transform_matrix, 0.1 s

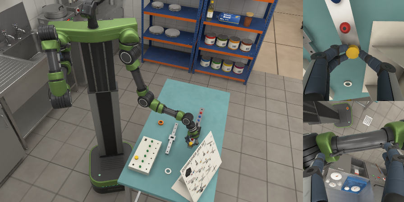R 254 -202 1658, 0 0 -100, 100 0 0, 126, tips 0 -75 146, 12 74 147, -12 74 147. L 409 640 951, -1 0 -100, 79 62 -1, 20, tips 0 19 144, 12 -19 146, -12 -18 146. Base. Camera 1488 93 2451, -72 15 -68, 17 98 3
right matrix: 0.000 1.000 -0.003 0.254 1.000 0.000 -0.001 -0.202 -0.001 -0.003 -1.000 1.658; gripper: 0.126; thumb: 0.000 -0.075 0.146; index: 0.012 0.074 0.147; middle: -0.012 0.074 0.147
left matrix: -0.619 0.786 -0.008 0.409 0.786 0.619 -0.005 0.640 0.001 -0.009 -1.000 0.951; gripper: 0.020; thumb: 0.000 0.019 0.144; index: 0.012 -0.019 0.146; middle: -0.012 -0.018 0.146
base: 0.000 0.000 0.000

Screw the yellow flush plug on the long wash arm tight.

right matrix: 0.000 1.000 -0.002 0.253 1.000 0.000 -0.002 -0.201 -0.002 -0.002 -1.000 1.659
left matrix: -0.177 0.984 -0.010 0.409 0.984 0.177 -0.001 0.639 0.001 -0.010 -1.000 0.951; gripper: 0.005; thumb: 0.000 0.002 0.138; index: 0.012 -0.005 0.142; middle: -0.012 -0.005 0.141
